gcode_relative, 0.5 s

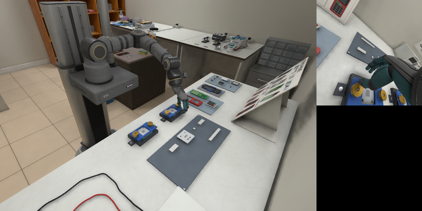R 503 162 842, 0 0 -100, 92 -40 0, 30, tips 19 22 103, 20 64 105, 6 64 105. Base. Camera 830 -397 1315, -52 62 -59, 74 67 4

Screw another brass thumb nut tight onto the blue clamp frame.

G91 G1 X-16.5 Y12.1 Z0.1 A0.0 B0.0 C0.0 S41.0
M100 (thumb) -4.1 -7.0 0.3
